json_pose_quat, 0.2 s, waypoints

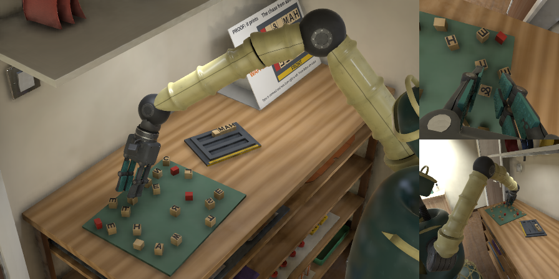R 800 130 65, 7 49 -87, 99 -13 0, 30. Base. Camera -11 1078 1150, 41 -69 -60, -86 -51 0
{"arm": {"position": [0.800, 0.130, 0.065], "rotation": [0.169, -0.727, -0.637, -0.195], "gripper": 0.030}, "base": [0.000, 0.000, 0.000]}

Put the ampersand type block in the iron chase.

{"arm": {"position": [0.800, 0.130, 0.056]}}
